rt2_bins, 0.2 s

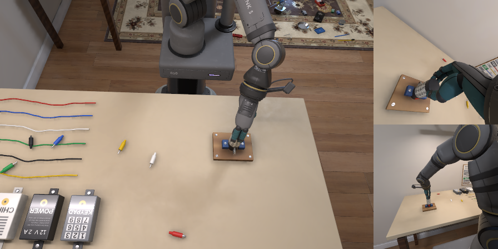R 490 163 104, 0 0 -100, 92 -40 0, 24, tips 11 21 104, 20 57 105, 5 59 105. Base. Camera 786 17 677, -48 0 -88, -4 100 2

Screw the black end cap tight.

0 128 128 128 128 128 102 226 128 128 128 128 128 128 128 128 128 128 128 128
